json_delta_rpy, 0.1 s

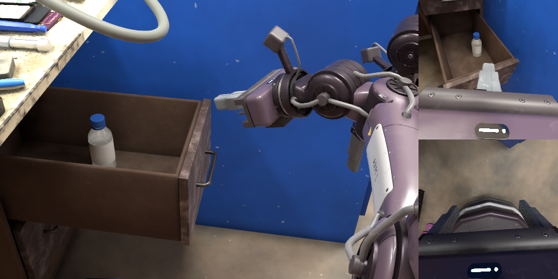R 355 -86 443, 3 -3 -100, -19 -98 3, 110. L 533 119 528, 85 26 -46, 29 -96 0, 0. Camera 3 536 967, 64 -47 -61, -59 -81 1

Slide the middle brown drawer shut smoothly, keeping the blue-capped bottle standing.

{"right": {"position": {"x": 0.1, "y": -0.3, "z": -10.2}}, "left": {"position": {"x": -0.4, "y": -0.1, "z": -10.4}}}
